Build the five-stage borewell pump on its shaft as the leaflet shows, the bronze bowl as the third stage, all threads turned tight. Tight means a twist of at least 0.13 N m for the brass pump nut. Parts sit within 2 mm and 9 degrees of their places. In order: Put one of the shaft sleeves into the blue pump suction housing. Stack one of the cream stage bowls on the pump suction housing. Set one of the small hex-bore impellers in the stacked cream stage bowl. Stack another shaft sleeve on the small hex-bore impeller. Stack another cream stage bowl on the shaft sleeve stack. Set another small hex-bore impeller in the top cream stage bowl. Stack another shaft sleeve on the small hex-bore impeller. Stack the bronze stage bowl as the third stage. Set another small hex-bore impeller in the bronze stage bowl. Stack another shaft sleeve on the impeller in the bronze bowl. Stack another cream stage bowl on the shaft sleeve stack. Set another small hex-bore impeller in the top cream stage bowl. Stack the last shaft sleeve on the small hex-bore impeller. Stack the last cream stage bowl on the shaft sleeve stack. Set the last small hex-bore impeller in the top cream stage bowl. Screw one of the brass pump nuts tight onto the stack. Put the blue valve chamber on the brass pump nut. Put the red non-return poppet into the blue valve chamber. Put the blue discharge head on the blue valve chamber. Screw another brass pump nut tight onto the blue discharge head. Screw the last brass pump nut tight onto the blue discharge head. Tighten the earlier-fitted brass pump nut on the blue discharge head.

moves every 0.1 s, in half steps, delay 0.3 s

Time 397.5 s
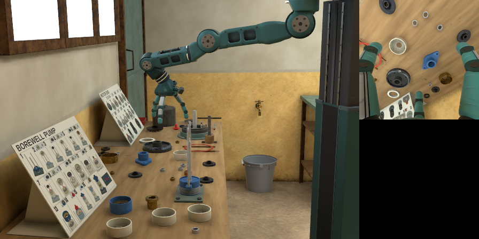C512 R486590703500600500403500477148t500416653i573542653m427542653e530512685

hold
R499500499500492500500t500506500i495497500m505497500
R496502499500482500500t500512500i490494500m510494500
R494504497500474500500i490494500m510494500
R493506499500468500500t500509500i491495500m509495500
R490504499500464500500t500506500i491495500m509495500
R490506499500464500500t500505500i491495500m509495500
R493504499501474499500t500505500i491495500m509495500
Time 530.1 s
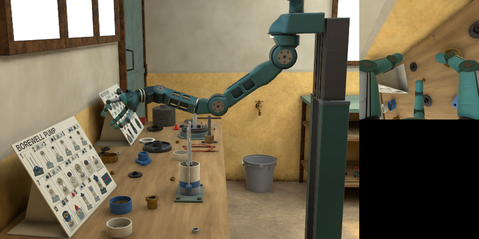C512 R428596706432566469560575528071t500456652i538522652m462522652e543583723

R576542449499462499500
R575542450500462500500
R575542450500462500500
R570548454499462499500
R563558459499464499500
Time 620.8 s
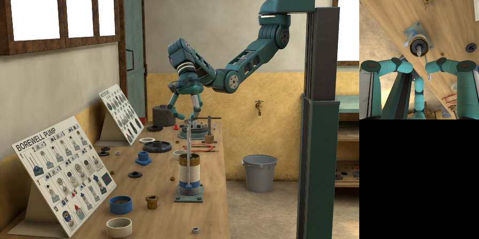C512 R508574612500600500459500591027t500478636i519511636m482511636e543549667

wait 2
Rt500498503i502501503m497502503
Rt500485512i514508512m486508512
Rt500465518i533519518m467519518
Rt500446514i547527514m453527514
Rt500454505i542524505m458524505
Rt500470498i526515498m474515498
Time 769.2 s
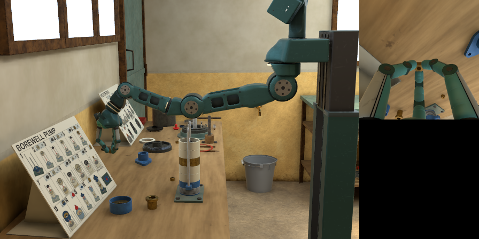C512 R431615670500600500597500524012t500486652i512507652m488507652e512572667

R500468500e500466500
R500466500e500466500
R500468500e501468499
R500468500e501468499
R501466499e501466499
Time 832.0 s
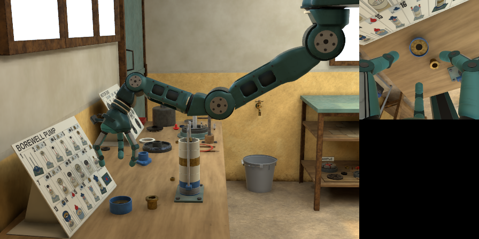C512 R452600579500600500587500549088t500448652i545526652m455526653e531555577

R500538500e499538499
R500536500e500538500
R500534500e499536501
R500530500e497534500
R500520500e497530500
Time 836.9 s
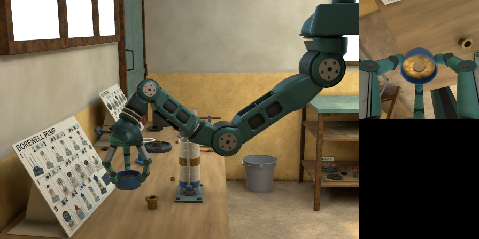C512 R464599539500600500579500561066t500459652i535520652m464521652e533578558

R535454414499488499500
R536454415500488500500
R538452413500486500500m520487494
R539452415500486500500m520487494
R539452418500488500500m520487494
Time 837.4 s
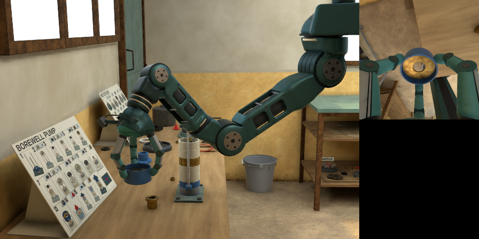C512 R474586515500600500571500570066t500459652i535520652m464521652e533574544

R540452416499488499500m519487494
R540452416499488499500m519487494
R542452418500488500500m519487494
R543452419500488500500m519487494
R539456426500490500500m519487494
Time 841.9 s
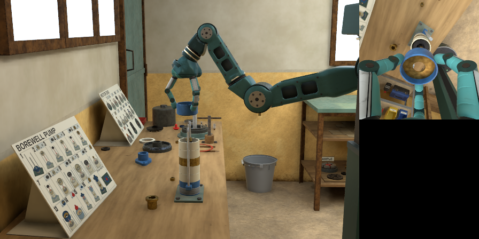C512 R507562613500600500600500492066t500459652i535520652m463521652e564554593

R500498497i482488494m518485494
Ri482488494m518485494
Ri482488494m518485494
Ri482488494m518485494
Ri482488493m518485494
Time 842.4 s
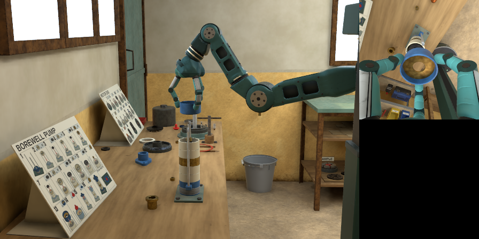C512 R509562617500600500599500489066t500459652i535520652m463521652e567554596

Ri482488493m518485494
Ri482488494m518484494
Ri482488494m518484494
Ri482488494m518484494
R499506493500498500500i482488494m518484494
R493526479500494500500i482488494m518484494
R491548475500492500500i482488494m518484494
R494564486i482488494m518484494
R499568496i482488494m518484494
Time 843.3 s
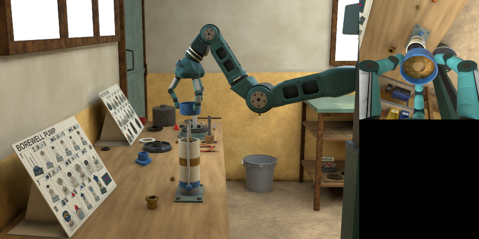C512 R509564615500600500600500490066t500459652i535520652m464521652e566555596

R501558501i482488494m518484494
R501540501i482488494m518484494
R501518499i482488494m518484494
R501502499i482488494m518484494
Ri482488494m518484494
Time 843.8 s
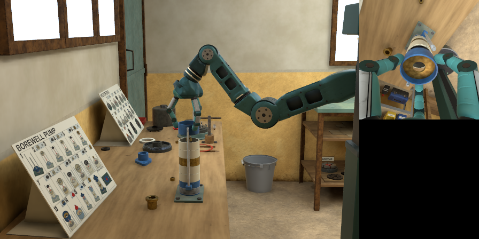C512 R508580613500600500600500493066t500459652i535520652m464521652e570566592

Ri482488494m518484494
Ri482488494m518484494
Ri482488494m518484494
R500498500t500517495i482488494m518484494
R499502499i482488494m517484494
R501506499i482488494m517484494
R501508499i482488494m518484494
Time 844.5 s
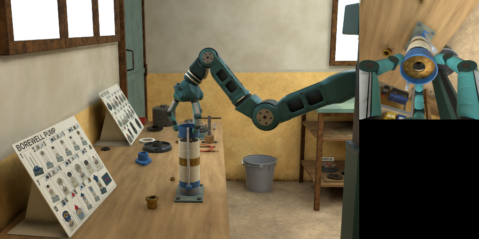C512 R508582613500600500600500493066t500459652i535520652m464521652e571568592

R500508500i482488494m518484494
R501508499i482488494m518484494
R501508499i482488494m518484494
R500508500i482488494m518484494
Ri483488494m518484494
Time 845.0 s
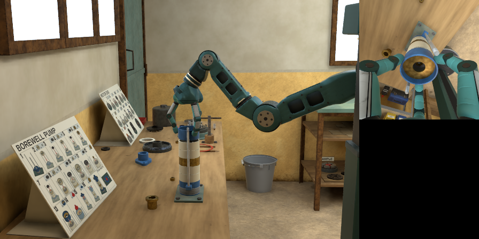C512 R508584612500600500600500493066t500459652i535520652m463521652e571569592

R503500500i483488494m518484494
Ri483488494m518484494
Rt500516496i483488494m518484494
R500500500t500513497i486490496m515488496
Rt500505499i495496499m506495499
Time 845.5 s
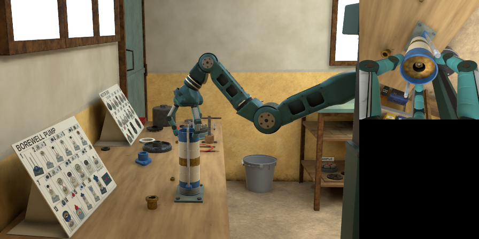C512 R508586612500600500600500493066t500459652i535520652m463521652e572570591

Rt500499500i501500500m499500500
Rt500499500
Rt500498500i501501500m499501500
Rt500498500i502501500m498501500
Rt500498500i502501500m498501500
hold
Rt500499500
R500498500t500499500i501501500
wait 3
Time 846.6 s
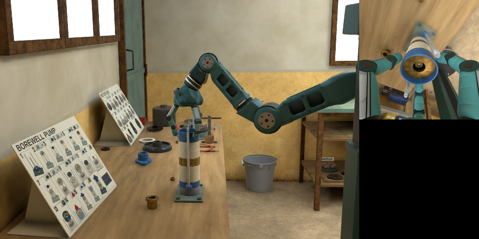C512 R508586612500600500600500493074t500455652i539522652m460523652e572570591

R500496500
R500488500
R501470499
R501452499
R500444500
R500450500
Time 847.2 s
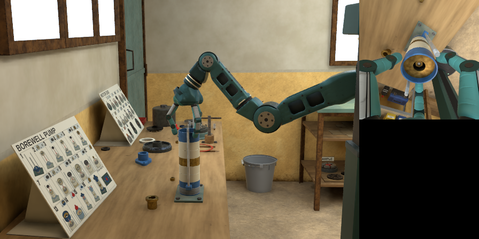C512 R508584612500600500600500493075t500454652i539523652m460523652e571570591

R501470501
hold
R500500500
hold
R499498501500498500500t500503500i498499500m502499500
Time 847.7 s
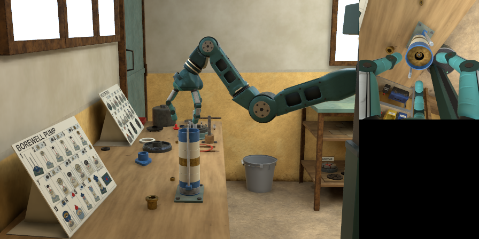C512 R508572612500600500600500493075t500454652i539523652m460523652e568562593

R494490509500490500500t500508500i493496500m507496500
R487484516500484500500t500512500i490494500m510494500
R483488520500478500500t500512500i490494500m510494500
R482498524500476500500t500512500i490494500m511494500
R482510521501478501500t500512500i490494500m511494500
R487514516500482503500t500504500i493496500m507496500
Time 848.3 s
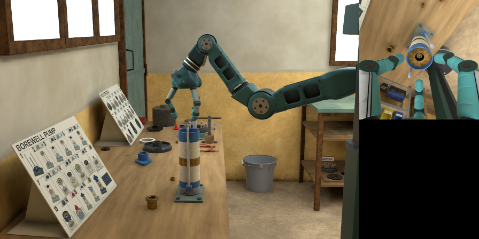C512 R506571614500600500600500500063t500461652i534520652m465520653e567558595

R494510509499490501500t500504499i495497499m506497498
Rt500502500i499499500m502499500
R500500500t500502500i499499500m502499500
Rt500506498i492495497m508495497
Rt500502500i499499500m501499500 B500500501
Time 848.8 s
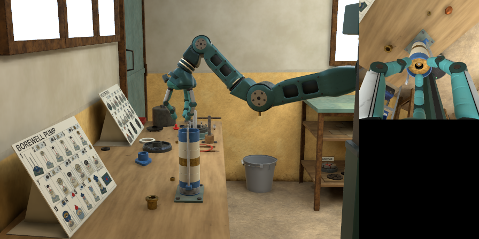C512 R502572619500600500598500517035t500474652i522513652m478513652e567554598

Rt500503499i497498499m504498499 B500500511
Rt500507498i492496497m508495497 B500500526
R499500496t500500501i500500501m501500500 B500500535
Rt500504499i494497498m505497498 B500500530
Rt500495502i505503503m494504503 B500500515
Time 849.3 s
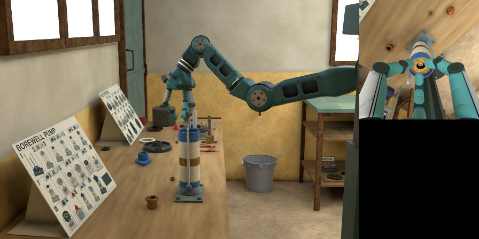C512 R501572616500600499598500520025t500479651i518510651m483510651e567554598

R501500504 B502500503
B506500499
B511500499
R500500503 B516500499
B521500499
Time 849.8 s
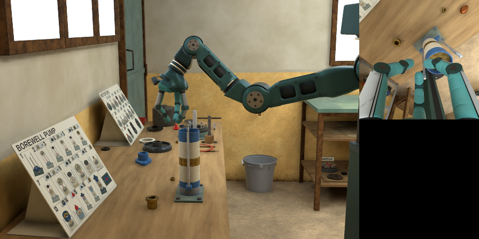C512 R496573606500600500596500526025t500479652i518510652m482510652e562554592

B525500500
B529500500
B533500500
B537500500
B541500501
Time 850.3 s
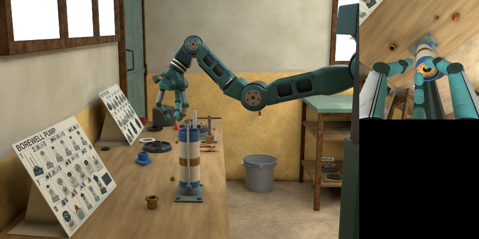C512 R496572617500600500596500526027t500478652i519511652m481511652e562554601

B545500501
B549500500
B552500500
B556500500
B558500501
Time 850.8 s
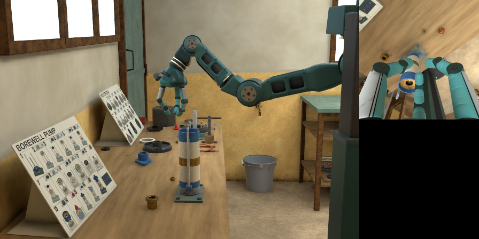C512 R495572639500600500596500526027t500478652i519511652m481511652e562554622

B561500501
B563500500
B566500500
B568500500
B570500501
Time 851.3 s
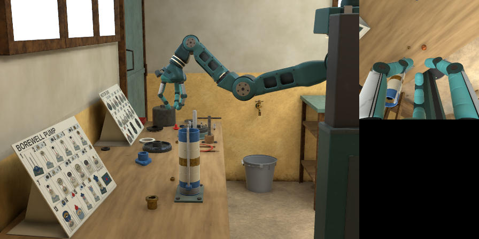C512 R495572671500600500596500526027t500478652i519511652m481511652e562554653

B571500501
B572500501
B573500500
B574500500
B575500500
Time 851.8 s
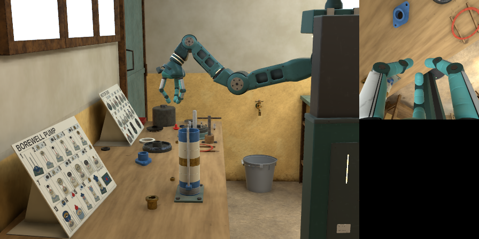C512 R494573709500600500596500527027t500478652i519511652m481511652e561554691

B574500501
B574500501
B573500500
B573500500
B572500500
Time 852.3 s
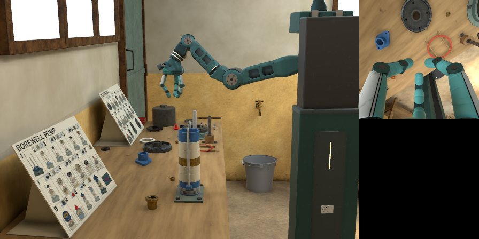C512 R493573750500600500596500527027t500478652i519511652m481511652e560554732

B571500501
B568500501
B567500501
B565500500
B562500500
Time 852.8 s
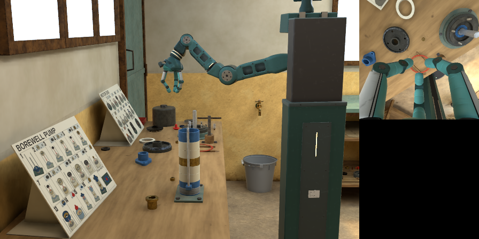C512 R492573790500600499596500527027t500478652i519511652m481511652e559554772

B559500500
B557500500
B554500500
B550500501
B546500501
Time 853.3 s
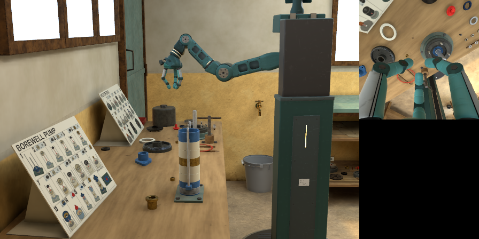C512 R491573824500600499596500527027t500478652i519511652m481511652e558554807

B543500500
B539500500
B535500500
B531500500
B527500500
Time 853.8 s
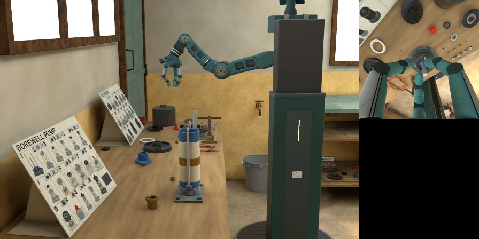C512 R491573850500600500596500527027t500478652i519511652m481511652e558554834

B522500500
B518500500
B513500500
B509500500
hold
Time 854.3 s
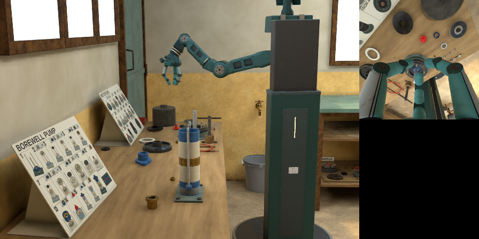C512 R490573865500600499596500527027t500478652i519511652m481511652e557554850

hold
hold
hold
hold
hold
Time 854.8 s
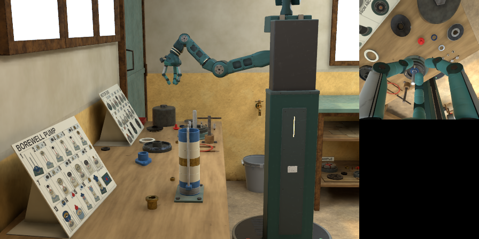C512 R490573868500600500596500527027t500478652i519511652m481511652e557554854

R501528501
R504558501
R507580501
R506590503
R506594503
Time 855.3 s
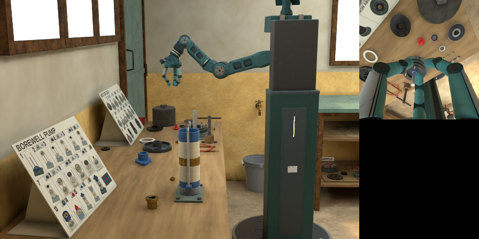C512 R491577868500600500596500527027t500478652i519511652m481511652e558556854

R509594503
R509592503
R507588501
R504576501
R504560501
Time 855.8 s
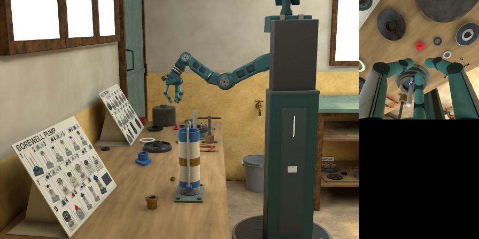C512 R492602869500600499596500527027t500478652i519511652m481511652e564571852

R503532500
R501510499
hold
R500500500
R500504500
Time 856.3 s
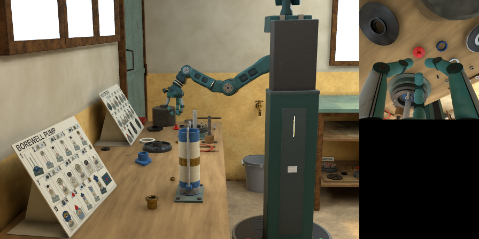C512 R493617869500600500596500527027t500478652i519511652m481511652e569579851

R500526500
R500552500
R501562501
R501558501
R500546500
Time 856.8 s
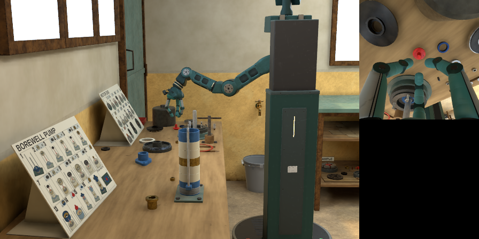C512 R493621869500600500596500527027t500478652i519511652m481511652e570580851

R500532500
R501516499
hold
hold
Rt500503500i498499500m502499500
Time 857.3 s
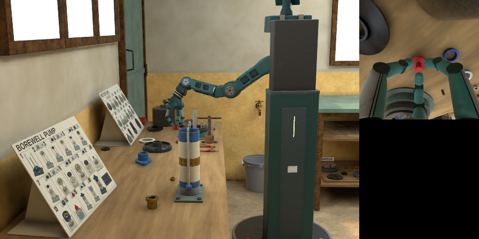C512 R493633869500600500596500527027t500478652i519511652m481511652e571582850

Rt500505500i496498500m504498500
Ri496497500
Rt500505500i495497500m504497500
Rt500505500i495497500m504497500
Rt500505500i495497500m504497500
Rt500505500i495497500m505497500
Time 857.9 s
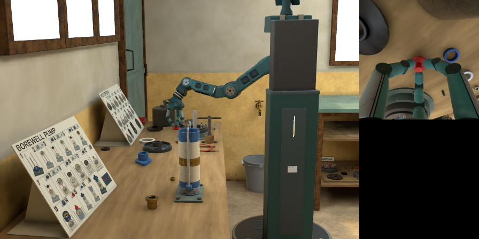C512 R494634869500600500596500527020t500482652i516509653m484509653e572583850

Rt500505500i495497500m505497500
Rt500502499i496498498m504498498
Rt500506496i491495494m509495494
Rt500510493i486492490m514492490
Rt500511494
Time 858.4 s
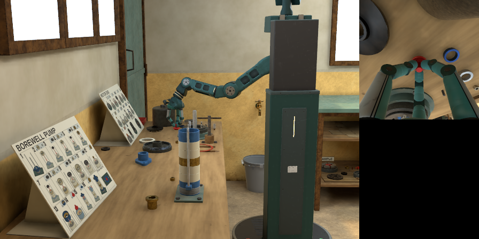C512 R494634869500600500596500527010t500487653i511506654m488507654e572583850

R500494500t500510495
R500468500501496499500
R500436500501492499500
R500412500500484500500
R500402500500478500500
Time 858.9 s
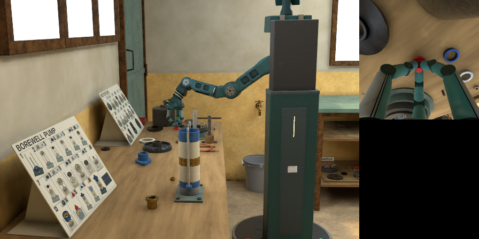C512 R494634869500600500596500527008t500488652i510506652m489507652e572583850

R501396499500474500500
R503396497499470499500
R503398497499470499500
R501396499499470499500
R503396500499470499500
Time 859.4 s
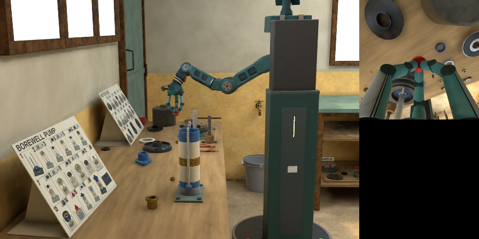C512 R494610869499600501590500543008t500488652i510506652m489507652e567575852

R504396499500470500500
R503398497500472500500
R503402497499472499500
R501414499499476499500
R501432499500482500500
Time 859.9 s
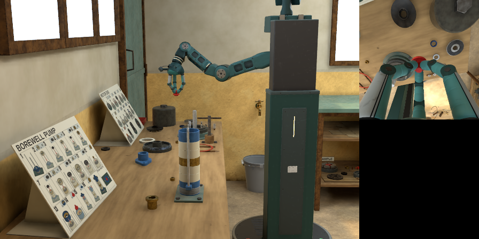C512 R494585868500600500576500565008t500488652i510506652m489506652e560558857

R501462499500490500500
hold
hold
R500500500
B500500499
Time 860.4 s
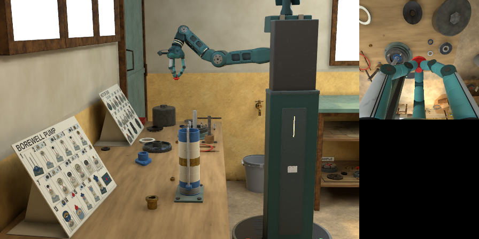C512 R495562868500600500560500580008t500488652i510506652m489506652e556540859

B500500489
B500500474
R501500504i488492493m512492493 B500500463
Rm512492493 B500500466
Rm512492493 B500500481
R499500496500498500500m512491492 B496500496
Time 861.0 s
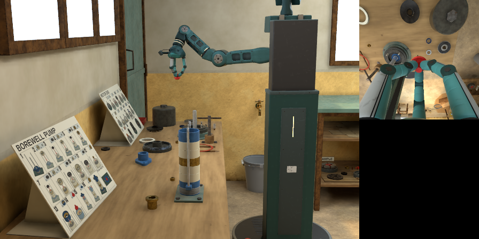C512 R497562872500600500563500578008t500488652i510506652m489506652e558540862

Ri488492492m512491492 B488500502
Ri488492492m512491492 B478500501
Ri488492492m512491493 B469500500
Rm512491493 B460500500
Rm512491493 B452500500
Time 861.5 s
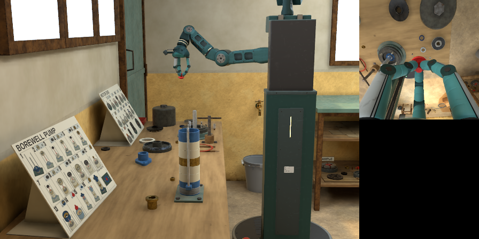C512 R502562880500600499567501574008t500488652i510506652m489506652e562540865

Rm512491492 B445500500
Rm512491492 B440500499
Rm512491492 B436500499
Ri488492493m512491493 B433500499
Ri488492493m512491493 B432500500
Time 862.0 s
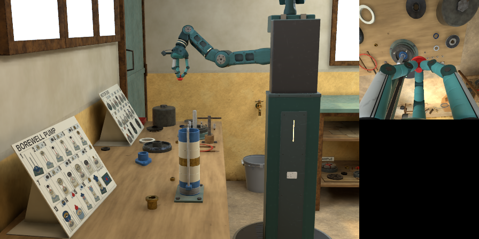C512 R500562857500600500567500574008t500488652i510506652m489507652e560540842

Ri488492493m512491493 B433500500
Ri488492492m512491492 B435500499
Ri488492492m512491492 B438500499
Ri488492492m512491492 B443500499
Ri488492493m512491493 B450500500
